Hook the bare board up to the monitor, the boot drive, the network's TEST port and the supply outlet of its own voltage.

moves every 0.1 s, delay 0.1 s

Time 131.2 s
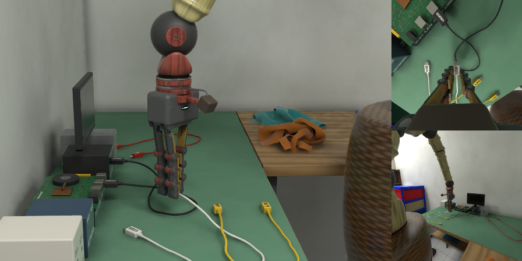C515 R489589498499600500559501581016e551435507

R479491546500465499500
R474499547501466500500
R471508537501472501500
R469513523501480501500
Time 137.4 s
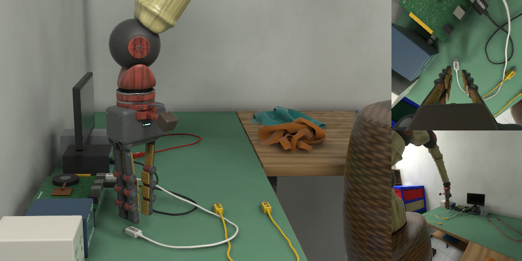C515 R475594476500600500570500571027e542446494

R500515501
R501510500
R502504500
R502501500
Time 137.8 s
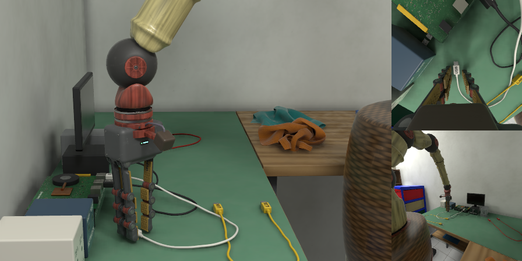C515 R474602476501600500571499571030e538450494

hold
hold
R501498500500500500470
hold
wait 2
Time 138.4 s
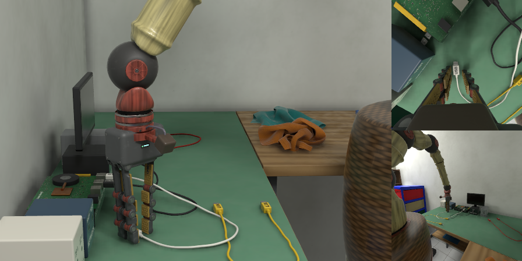C515 R474602476501600500570499571029e538451493

hold
hold
hold
hold
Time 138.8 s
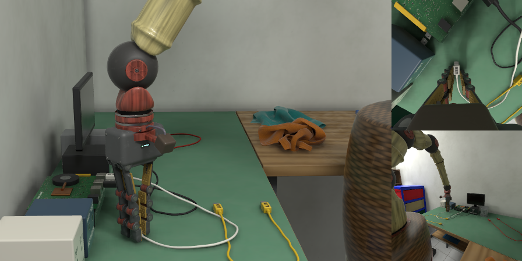C515 R474602476501600500570499571016e538451493

hold
hold
R501493503
R501483507500499501500
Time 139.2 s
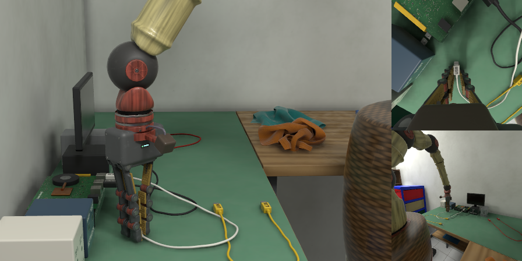C515 R474602476501600500570499571016e538451493

R501471514500497501500
R502462522500494500500
R502462531500492499500
R502470542500490499500
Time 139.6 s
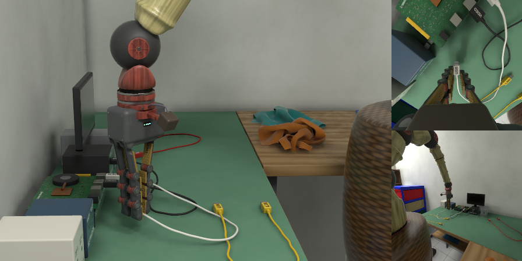C515 R474592482500600500567500574015e543443498

R501481551501488500500
R501491558501486500500
R502497562501485500500
R502499563501484500500
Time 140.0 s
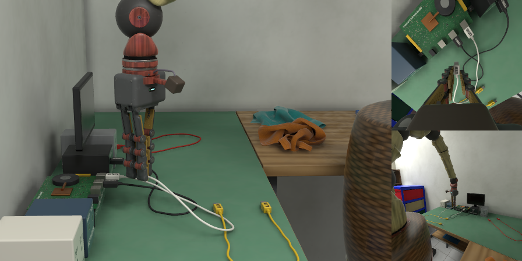C515 R475583502500600499553500585015e547437509

R502498563501483500500
R502498563501483500500
R502498563501483500500
R502499563501483500500
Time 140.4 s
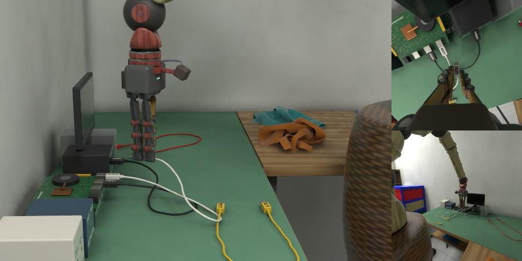C515 R475583529501600499531501595015e547437523

R501499563502484501500
R501498563502486501500
R500499558501487500500
R497501551501490500500
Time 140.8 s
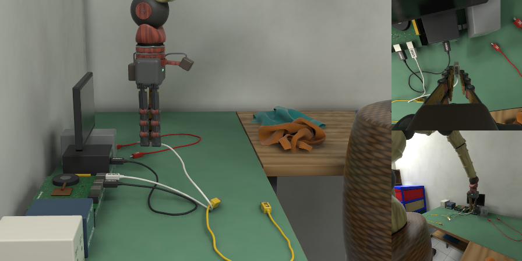C515 R475584556500600499508501600015e547439536

R491506538501493500500
R482512525501495501500
R478515513501496500500
R479513504
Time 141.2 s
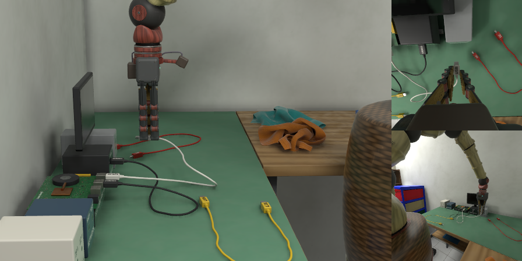C515 R471587574501600499496501600015e543446546

R485509500501500501500
R493504499
R497501499
R499499500
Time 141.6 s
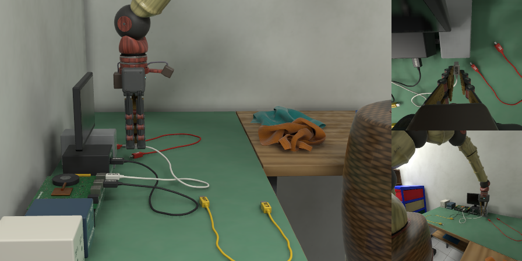C515 R464592575501600500495500600015e538452547

R499499500
R500499500
hold
hold
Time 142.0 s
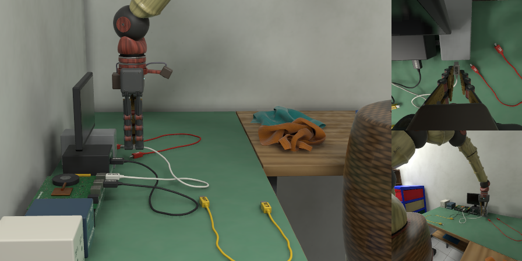C515 R463592575500600500495500600015e537453547

R501498500
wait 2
R499498500500500499500
R497497500500499497500
R495497500
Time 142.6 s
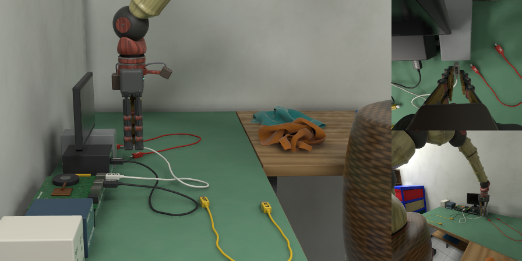C515 R463592575501600500495500600015e537453547

R494498500
R494499499
R495498499
R492498499
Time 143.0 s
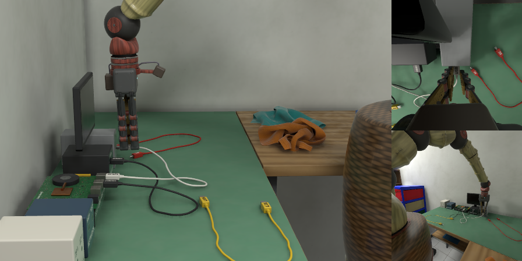C515 R460592575504600500494500600015e535456547

R488497499
R486497499
R484498499
hold
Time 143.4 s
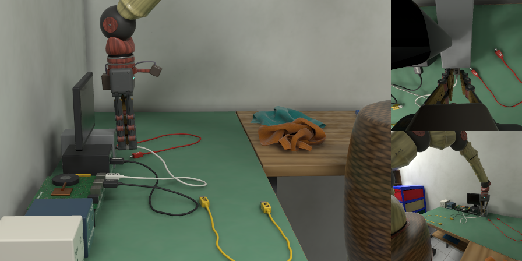C515 R459592575506600500494500600015e533458547

hold
R494496500
R499496500
R501496500
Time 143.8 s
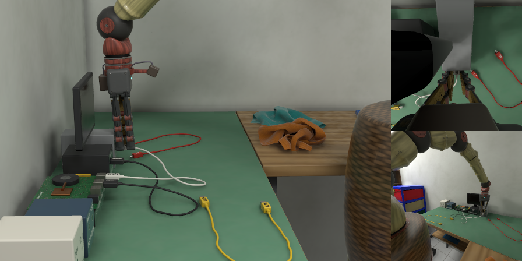C515 R458592575506600500494500600015e532459547

R503496500
R503496500
hold
hold
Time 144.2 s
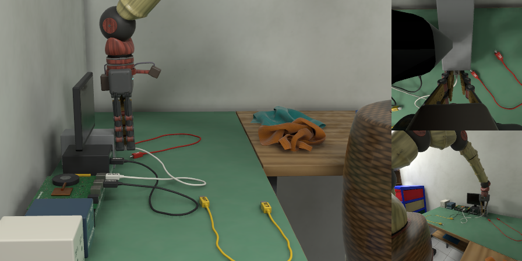C515 R458592575504600500493500600015e533457547

R503496500500501501511
Re494502503
hold
R503496500500500500500
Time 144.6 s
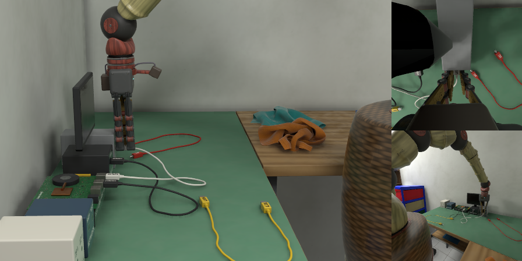C515 R458592575503600500494500600015e534456547

hold
hold
hold
hold
